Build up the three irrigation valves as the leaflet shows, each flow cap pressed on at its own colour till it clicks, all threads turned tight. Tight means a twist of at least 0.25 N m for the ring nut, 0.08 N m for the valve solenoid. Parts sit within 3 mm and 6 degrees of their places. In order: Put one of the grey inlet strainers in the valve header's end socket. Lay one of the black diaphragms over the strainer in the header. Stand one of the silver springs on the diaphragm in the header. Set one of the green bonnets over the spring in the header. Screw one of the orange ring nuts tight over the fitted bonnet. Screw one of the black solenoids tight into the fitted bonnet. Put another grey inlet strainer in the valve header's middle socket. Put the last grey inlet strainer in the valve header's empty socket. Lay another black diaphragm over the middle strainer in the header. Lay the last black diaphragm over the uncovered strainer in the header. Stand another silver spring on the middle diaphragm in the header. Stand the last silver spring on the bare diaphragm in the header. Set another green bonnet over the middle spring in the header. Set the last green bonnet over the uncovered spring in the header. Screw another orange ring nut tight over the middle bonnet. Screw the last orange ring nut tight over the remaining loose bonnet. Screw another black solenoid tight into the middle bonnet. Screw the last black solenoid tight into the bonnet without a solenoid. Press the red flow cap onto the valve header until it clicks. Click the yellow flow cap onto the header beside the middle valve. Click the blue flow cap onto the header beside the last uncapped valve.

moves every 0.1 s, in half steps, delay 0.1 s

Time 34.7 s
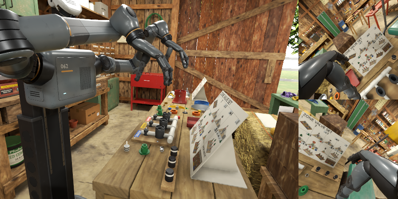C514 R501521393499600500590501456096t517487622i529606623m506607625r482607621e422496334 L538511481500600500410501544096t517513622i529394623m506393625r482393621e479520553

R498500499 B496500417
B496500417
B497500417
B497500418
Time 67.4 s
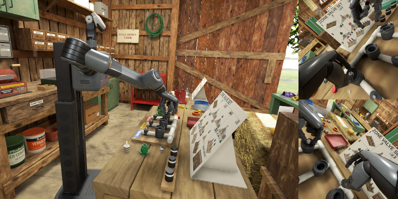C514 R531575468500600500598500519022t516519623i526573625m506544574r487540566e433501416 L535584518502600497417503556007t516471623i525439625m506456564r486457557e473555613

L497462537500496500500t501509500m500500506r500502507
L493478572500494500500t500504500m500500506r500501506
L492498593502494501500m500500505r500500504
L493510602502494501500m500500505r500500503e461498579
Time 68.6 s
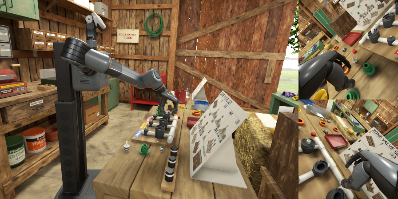C514 R531575468500600500598500519022t516519623i526573625m506544574r487540566e433500416 L529586577501600499411502545021t517480623i526428625m506456575r487460566e444549653

L492516599502494501500
L493516602501494503500
L492524597501494503500
L492532586502494501500
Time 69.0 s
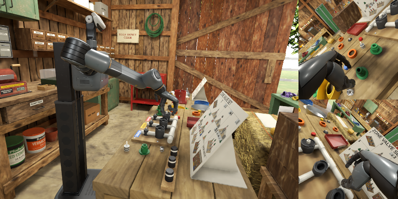C514 R530575468500600500598500519022t516519623i526573625m506544574r487540566e433500416 L528590599501600500409501541021t517480623i526428625m506456575r487460566e432541662

L495538560
L497540531
L498526510
hold
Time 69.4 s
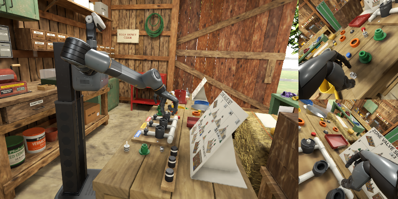C514 R531575468500600500598500519022t516519623i526573625m506544574r487540566e433501416 L527597608500600500408500540021t517480623i526428625m506456575r487460566e427541664

hold
hold
hold
L502508501t500497500i500502500
L506516502499500502500t500495500i500505500
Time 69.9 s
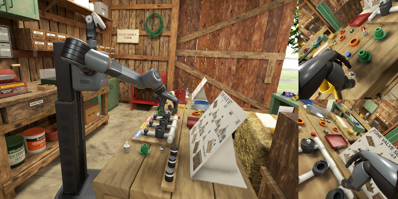C514 R530575468500600500598500519022t516519623i526573625m506544574r487540566e433500416 L527598608501600500408500540021t517480623i526428625m506456575r487460566e427541663

L504518501
L502516501t500496500i500505500
L498510499t500496500i500505500
Li500505500
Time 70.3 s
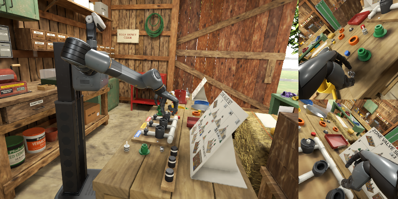C514 R531575468500600500598500519022t516519623i526573625m506544574r487540566e433501416 L528601608500600500408500540013t517475623i525434625m506456575r487460566e428543663

L500500500t500496500i500505500
Lt500496500i500505500
Lt500496500i500505500
Lt500500499i500501500
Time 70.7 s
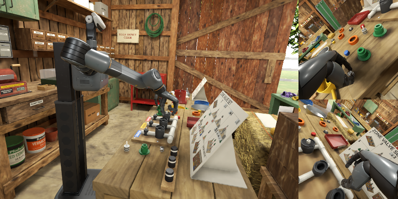C514 R531575468500600500598500519022t516519623i526573625m506544574r487540566e433501416 L527601608500600500408500540007t517471624i525439625m506456575r487460566e428543663

Lt501496499i500504498m500500499
Lt501492498i499508497m500500497r500500497
Lt501490497i499510496
Lm500500497r500500497
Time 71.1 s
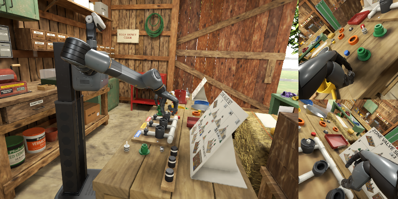C514 R531575468500600500598500519022t516519623i526573625m506544574r487540566e433501416 L527601608500600500408500540005t517470623i525440625m506456573r487460565e428543663

L500496500t502490498m500500497r500500497
L499478497m500500497r500500497e502482507
L502458490m500500497
L503446467m500500497r500500497
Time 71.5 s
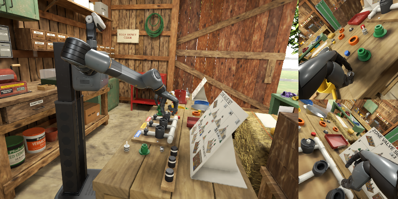C514 R531575468500600500598500519022t516519623i526573625m506544574r487540566e433501416 L527598607500600500408500540005t516470623i525441624m506456569r487459561e428540664

L505440440
L507450417500502500500m500500497r500499497
L507466405
L506476400m500500497
